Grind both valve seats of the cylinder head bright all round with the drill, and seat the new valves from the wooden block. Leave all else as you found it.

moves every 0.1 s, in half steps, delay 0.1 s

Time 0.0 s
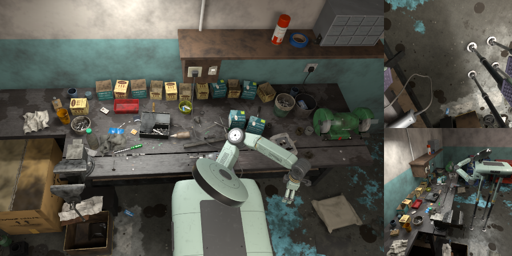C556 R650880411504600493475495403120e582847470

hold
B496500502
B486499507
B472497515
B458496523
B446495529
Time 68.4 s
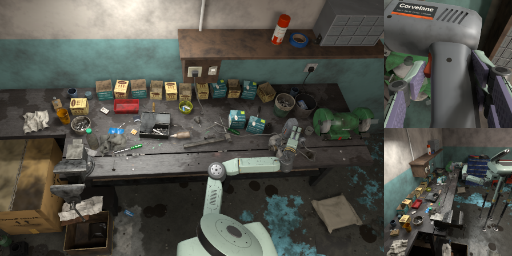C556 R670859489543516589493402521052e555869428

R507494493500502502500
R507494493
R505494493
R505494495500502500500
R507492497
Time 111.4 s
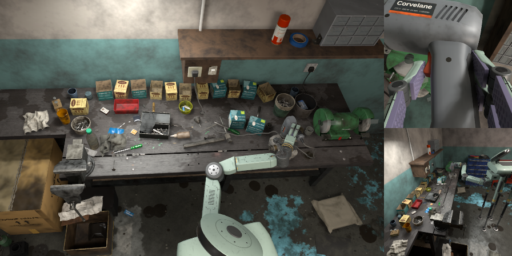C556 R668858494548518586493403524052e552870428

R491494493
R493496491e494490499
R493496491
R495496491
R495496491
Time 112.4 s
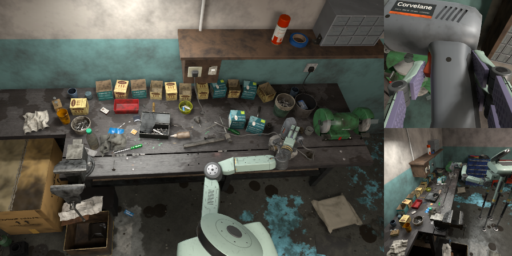C556 R667859491548516586493403522052e550870428

hold
hold
R497494493
R497494492
R500496488
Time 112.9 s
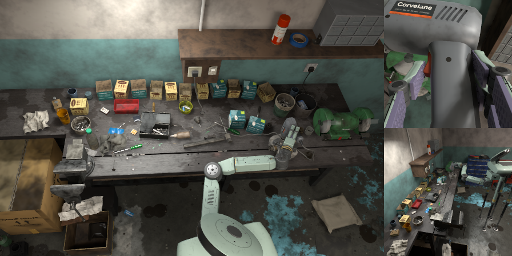C556 R667859491548516586493403521052e550870428

R502496488
R504496488
R503496490
R505496491
R507496491
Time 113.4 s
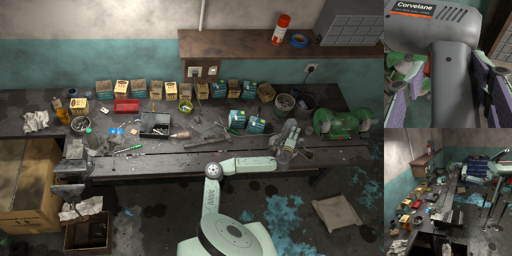C556 R668859489547515587494402520052e551870428

R507496491
R507496493
R509496495
R509494495
R509492493
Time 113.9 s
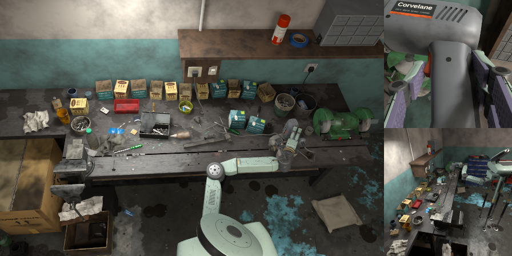C556 R670859489546516587495402520052e554869428

R509492493
R511494495
R510494499
R508494501
R506494503
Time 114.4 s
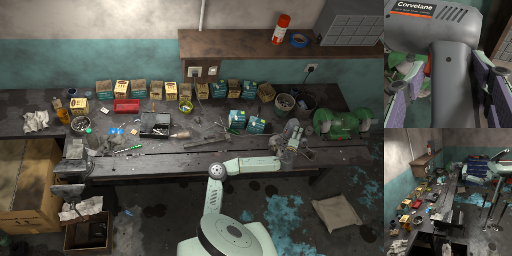C556 R672859490546517587496402521052e556869428

R503498505
R505500505e502502500
R506498503e500500500
R504492501
R502488500
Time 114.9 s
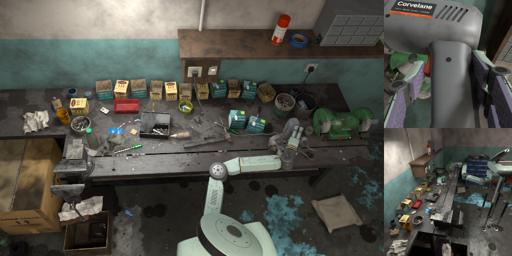C556 R673861492546519587497403523052e557868428

hold
R500490500
hold
hold
hold
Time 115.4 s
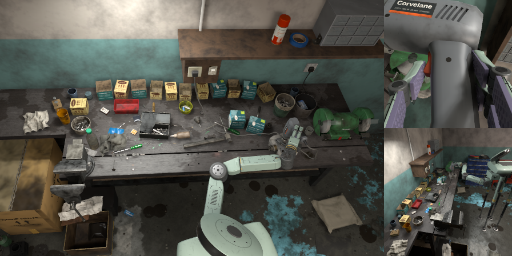C556 R673861492546519587497403523052e557868428

hold
hold
hold
hold
hold
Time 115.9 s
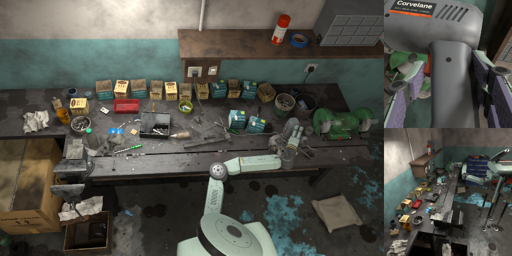C556 R673861492546519587497403523052e557868428

hold
hold
hold
hold
hold
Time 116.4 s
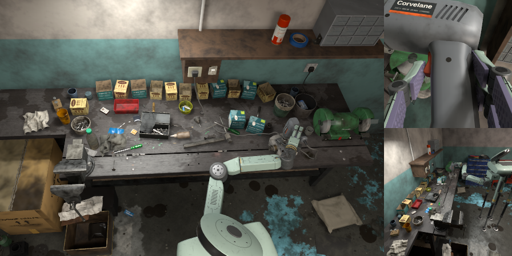C556 R673861492546519587497403523052e557868428

hold
hold
hold
hold
hold
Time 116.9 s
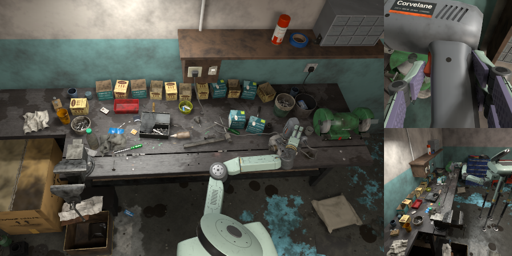C556 R673861492546519587497403523052e557868428

hold
hold
hold
hold
hold
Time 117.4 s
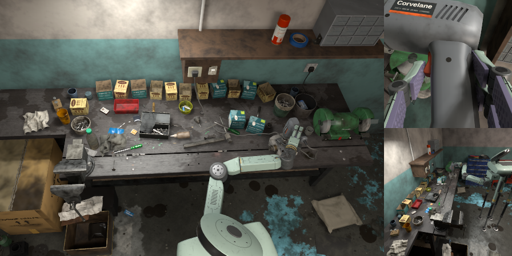C556 R673861492546519587497403523052e557868428

hold
hold
hold
hold
hold
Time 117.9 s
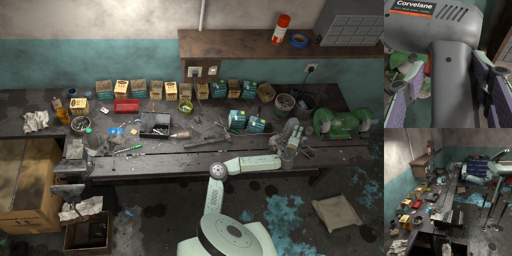C556 R673861492546519587497403523052e557868428

hold
hold
hold
hold
hold
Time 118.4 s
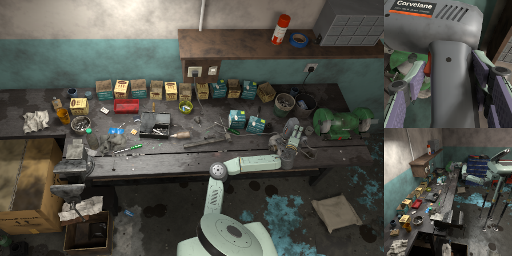C556 R673861492546519587497403523052e557868428

hold
hold
hold
hold
hold
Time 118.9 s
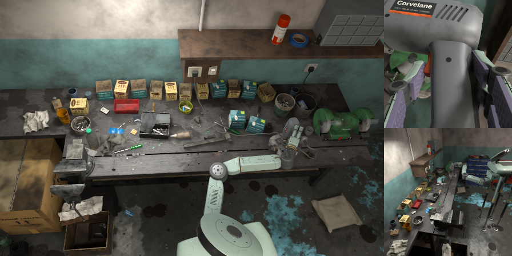C556 R673861492546519587497403523052e557868428

hold
hold
hold
hold
hold
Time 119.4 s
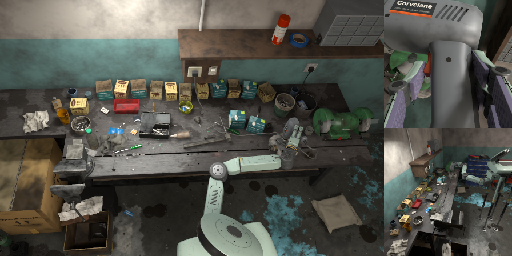C556 R673861492546519587497403523052e557868428

hold
R500490498
R502486498
R504480501
R504480503
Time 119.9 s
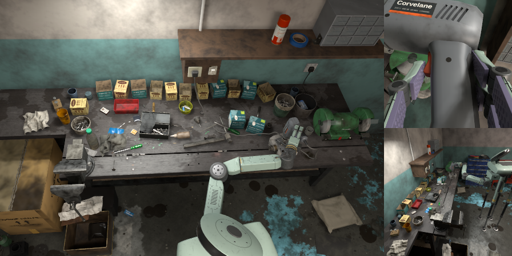C556 R673860493546519587497403523052e558868428

R501484504507504495500
R497490506
R493492505
R491494505505502497500
R489494505
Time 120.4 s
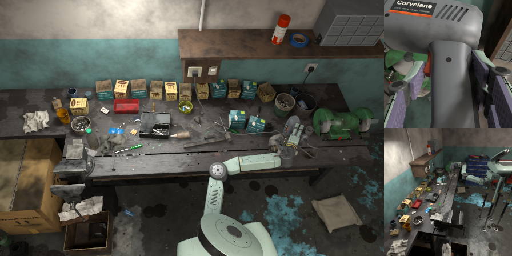C556 R673858494548518586495403523052e556868428

R487494504
R490494501504500501500
R490494499504502501500
R490494499
R490494499504502499500
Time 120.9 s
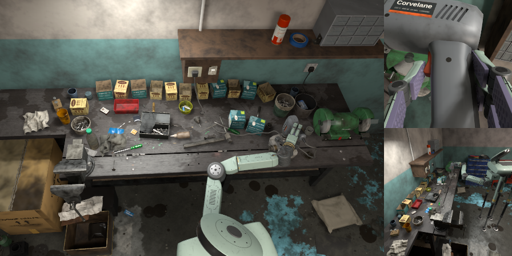C556 R670858494549519585496403524052e553868428

R490494501
R488490498
R488490496
R491492495510502501500
R491494495
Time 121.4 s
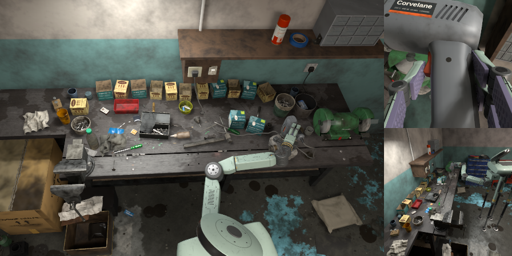C556 R668858494550519584495403525052e551869428

R489494494
R491494493506500503500
R493494491506500503500
R493494491
R495494491506500503500
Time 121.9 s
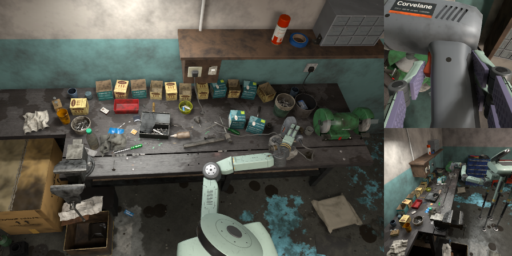C556 R667858492552517584495403523052e548870429

R495494491e500502500
R497496490503500505500e504510501
R497496490e504516503
R499496490503502505500
R499496490
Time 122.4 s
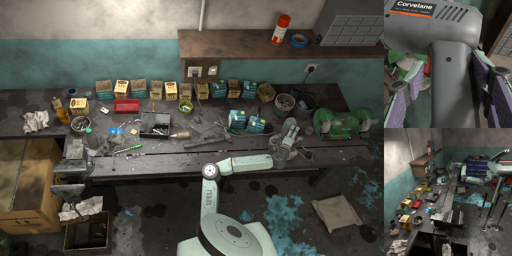C556 R667859491553516583495403522052e548874429

R502496488
R501494490
R503494490501500504500
R505494491
R507494491500502502500
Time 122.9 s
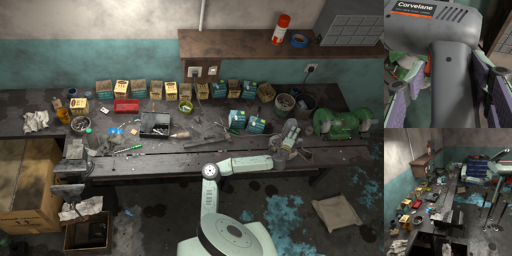C556 R668859489554516583496402521052e548874429

R509492491
R509492491
R509492491
R509492491
R511492494
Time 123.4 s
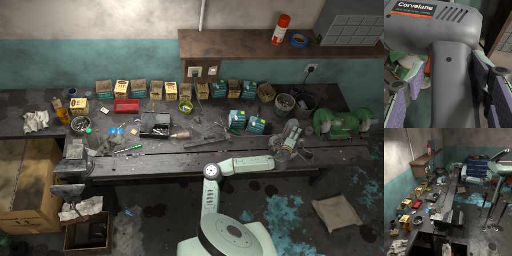C556 R669859489553516583498402521052e550874429

R511490495
R511492495
R510490497
R510490497
R510490497
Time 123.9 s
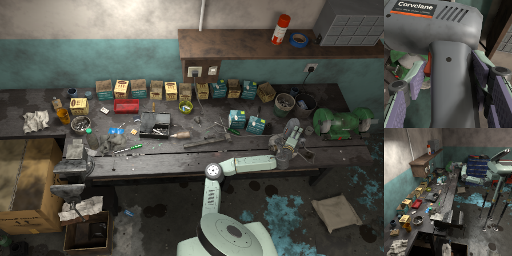C556 R671859490553518583499402522052e552873429

R508490499
R508490501
R506488503
R504488503
R502490502
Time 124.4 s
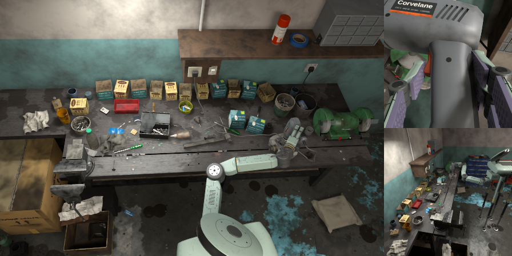C556 R673859492553519583499403523052e554873429

R499492504
R497494506
R495498507
R495500507
R495496507
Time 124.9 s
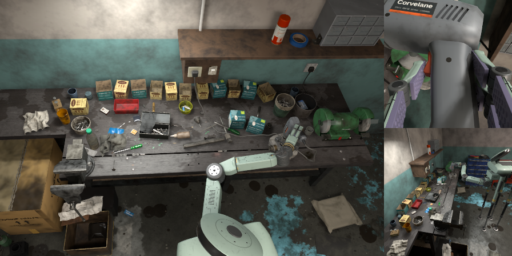C556 R672860493554520582499403524052e554873429

R495492505
R494488501
hold
hold
hold
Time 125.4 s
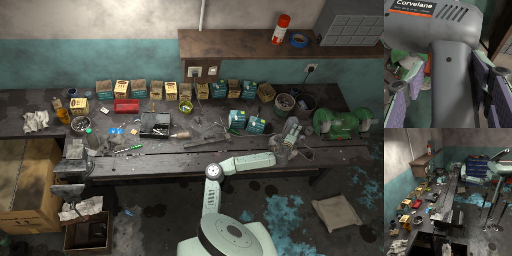C556 R671860494554520582498403525052e553874429

hold
hold
hold
hold
hold
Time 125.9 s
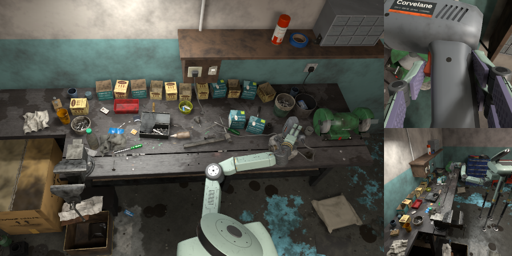C556 R671860494554520582498403525052e553874429

hold
hold
hold
hold
hold
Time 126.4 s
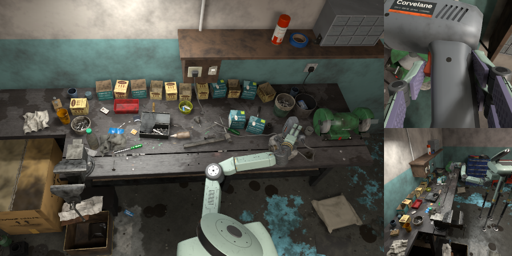C556 R671860494554520582498403525052e553874429

hold
hold
hold
hold
hold
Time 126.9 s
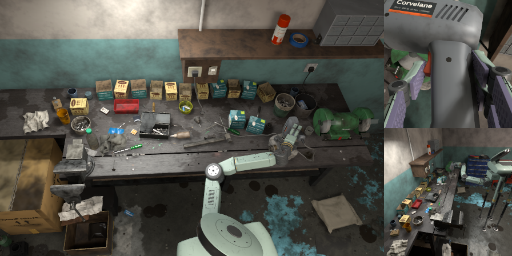C556 R671860494554520582498403525052e553874429

hold
hold
hold
hold
hold
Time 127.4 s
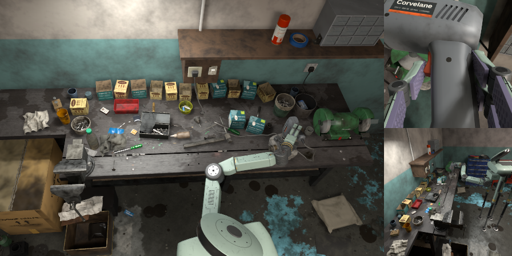C556 R671860494554520582498403525052e553874429

hold
hold
hold
hold
hold
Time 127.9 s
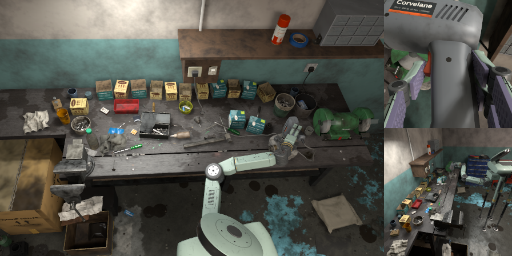C556 R671860494554520582498403525052e553874429

hold
hold
hold
hold
hold
